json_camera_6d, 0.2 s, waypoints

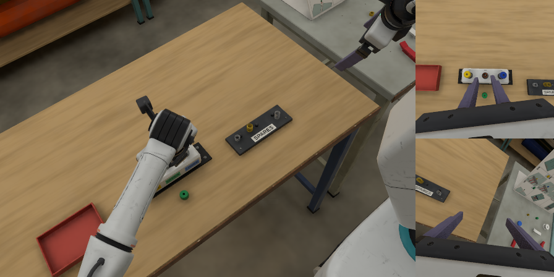R 382 -240 895, -8 10 99, 60 -79 13, 128. L -106 48 850, -16 24 96, 71 -65 28, 35. Base. Camera 860, -9 -53 -84
{"right": {"position": [0.382, -0.240, 0.895], "rotation": [-0.800, -0.600, 0.002, 0.596, -0.793, 0.128], "gripper": 0.128}, "left": {"position": [-0.106, 0.048, 0.850], "rotation": [-0.689, -0.722, 0.063, 0.706, -0.650, 0.281], "gripper": 0.035}, "base": [0.000, 0.000, 0.000]}

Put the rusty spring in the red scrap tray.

{"right": {"position": [0.382, -0.240, 0.895], "rotation": [-0.800, -0.600, 0.001, 0.595, -0.793, 0.128], "gripper": 0.128}, "left": {"position": [-0.115, 0.044, 0.868], "rotation": [-0.573, -0.819, 0.031, 0.800, -0.551, 0.235], "gripper": 0.035}, "base": [0.000, 0.000, 0.000]}
